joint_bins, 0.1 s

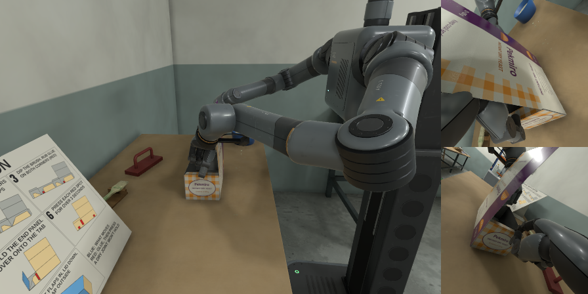R joints 34 60 -50 109 95 -33 -38, 543 -80 67, 13 32 -94, 33 88 35, 0, tips 35 77 95, 30 113 120, 6 41 65, -13 37 59. L joints 28 66 -44 123 62 -48 -21, 523 152 82, 25 9 -96, -31 95 0, 15, tips 18 -23 105, 26 -65 109, 6 -44 75, -13 -40 66. Torso joints 656. Base. Camera 358 841 440, 13 -92 -37, -99 -14 -1

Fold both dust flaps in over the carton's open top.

128 128 128 128 128 128 128 0 128 128 128 128 128 128 128 128 128 128 128 128 128 128 128 128 128 128 128 34 129 127 128 128 128 128 128 128 128 128 128 128 128 128 128 128
